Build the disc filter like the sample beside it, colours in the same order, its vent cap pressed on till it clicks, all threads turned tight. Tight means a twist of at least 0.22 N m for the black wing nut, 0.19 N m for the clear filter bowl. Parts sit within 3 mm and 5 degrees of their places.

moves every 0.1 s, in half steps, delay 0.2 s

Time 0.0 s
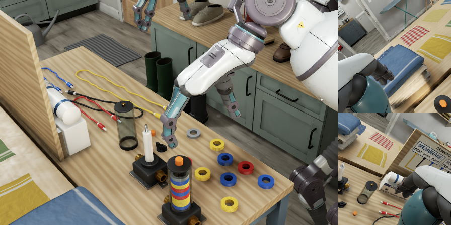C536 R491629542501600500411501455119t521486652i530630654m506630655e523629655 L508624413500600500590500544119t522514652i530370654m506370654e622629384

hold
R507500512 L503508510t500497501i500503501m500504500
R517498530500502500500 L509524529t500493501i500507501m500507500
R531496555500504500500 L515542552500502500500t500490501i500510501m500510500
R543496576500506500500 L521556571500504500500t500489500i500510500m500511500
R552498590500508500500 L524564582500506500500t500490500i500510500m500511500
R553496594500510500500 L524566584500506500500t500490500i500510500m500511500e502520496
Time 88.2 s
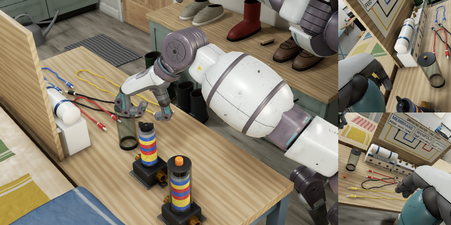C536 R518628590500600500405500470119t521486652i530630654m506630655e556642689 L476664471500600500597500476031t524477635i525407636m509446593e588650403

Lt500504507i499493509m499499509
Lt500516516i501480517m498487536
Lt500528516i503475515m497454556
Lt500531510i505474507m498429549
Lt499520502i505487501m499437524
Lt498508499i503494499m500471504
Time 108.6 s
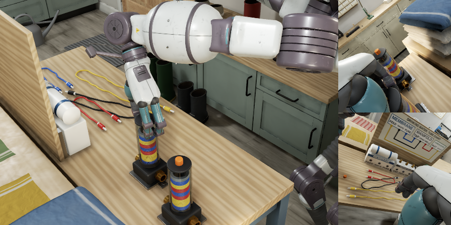C536 R518628590500600500405500470119t521486652i530630654m506630655e556642689 L475669471500600500453500588050t522479653i530409655m505408655e566604450

L501504502502540499500m501504499
L501504502500560500500e530476461
L500504503500582500500
L500504503500600500500e556476424
L501504502500610500500t498485498
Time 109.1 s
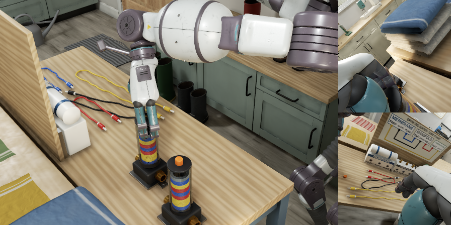C536 R518628590500600500405500470119t521486652i530630654m506630655e556642689 L475669471501600500495500600050t523479653i530409655m506408655e572600442

L501504502501610502500e569496405
L501504502501610502500
L503504503501610502500e568530401
L503504500501604502500
L504504499503598500500e551552421
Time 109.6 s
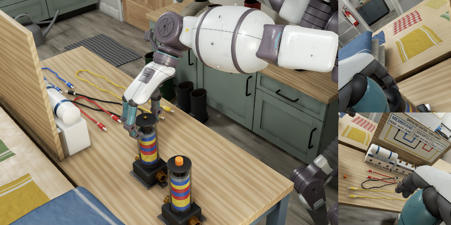C536 R518628590500600500405500470119t521486652i530630654m506630655e556643689 L475669472501600499581499559050t521479653i530409655m506407655e589601418

L502504499503592500500
L502504499501584502500e527558448
L503504497501580502500
L503506497503578500500
L502506496503576500500t501485498e493568480
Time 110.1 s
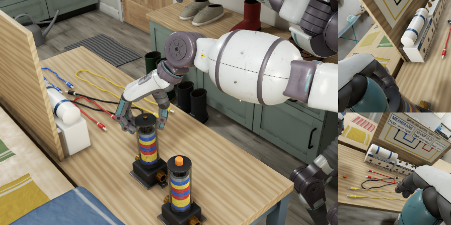C536 R519628590500600500405500470119t521486652i530630654m506630655e556643689 L476669473500600499597499475050t521478653i530409655m506407655e597615403

L502506496502576499500
L500506497502580499500
L500506497502582499500
L500506497500584500500
L502506496499590498500
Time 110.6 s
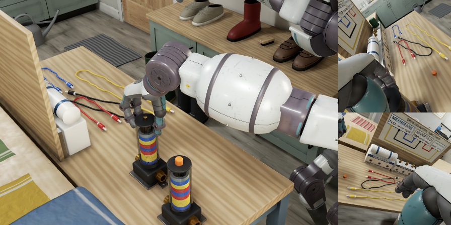C536 R518628590500600500405500470119t521486652i530630654m506630655e556642689 L476669472500600500556500417050t522478653i530408655m506407655e591632403

L502506496500598497500
L500506497500604497500e418516589
L500506497499608498500
L500506497499604498500e424488611
L500508500497596497500e434476611
